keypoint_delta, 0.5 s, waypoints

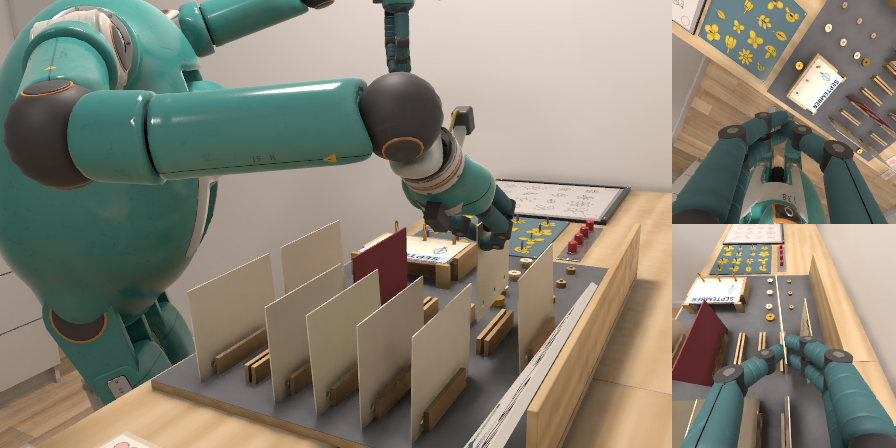R 149 206 701, 43 62 65, 86 -4 -51, 0, tips 0 -6 145, 12 7 147, -12 8 146. L 106 38 1136, 0 100 0, 3 0 -100, 0, tips 0 5 145, 12 -3 146, -12 -3 146. Base. Camera 375, -1 26 97, 100 5 0

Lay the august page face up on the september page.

R488429520511471518516477509t500514493i500490495m500491496 L498500500504500500504501500t500499499i500501500m500501500 B500500500
